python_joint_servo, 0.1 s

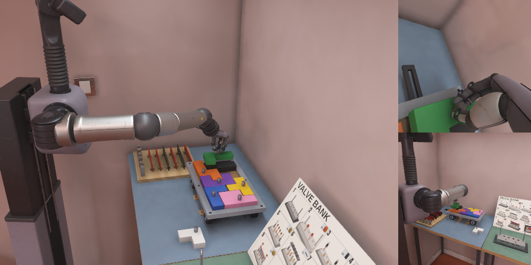R joints 92 -3 73 57 -92 -42 23, 582 187 135, -1 0 -100, 73 68 -1, 5, tips 12 31 104, 21 48 105, 5 50 105, -8 36 47. Torso joints 815. Base. Camera 558 -1222 873, -3 91 -42, 100 4 1
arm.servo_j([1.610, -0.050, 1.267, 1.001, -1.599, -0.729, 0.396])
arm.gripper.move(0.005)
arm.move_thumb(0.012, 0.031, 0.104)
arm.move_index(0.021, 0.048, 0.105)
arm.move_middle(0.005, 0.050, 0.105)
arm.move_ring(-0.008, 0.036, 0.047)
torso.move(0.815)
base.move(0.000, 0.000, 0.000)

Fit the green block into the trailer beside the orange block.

arm.servo_j([1.566, 0.002, 1.325, 1.010, -1.529, -0.682, 0.245])
arm.gripper.move(0.000)
arm.move_thumb(0.014, 0.043, 0.100)
arm.move_index(0.018, 0.042, 0.103)
arm.move_middle(0.005, 0.043, 0.101)
